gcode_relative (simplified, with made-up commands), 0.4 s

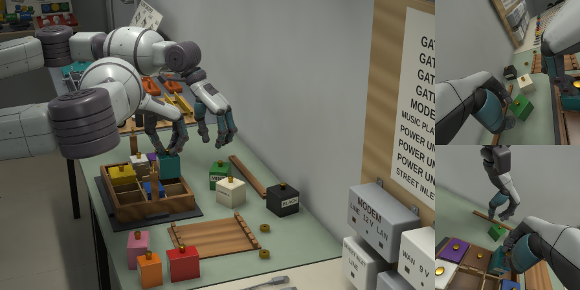R 735 -38 1004, 3 1 -100, 98 -18 2, 6, tips 21 45 153, 34 70 155, 9 73 154. L 889 20 984, 0 1 -100, -59 81 1, 31, tips 21 -32 153, 34 -83 155, 9 -84 155. Base. Camera 363 -1605 1708, 29 87 -40, 95 -32 -2

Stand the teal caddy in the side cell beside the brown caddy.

T1 G91 G1 X-0.2 Y0.1 Z-19.1 A0.0 B0.0 C0.0 S0.0
T1 M100 (middle) 0.1 -1.1 -1.3
T2 G91 G1 X0.0 Y0.0 Z0.0 A0.0 B0.0 C0.0 S31.5
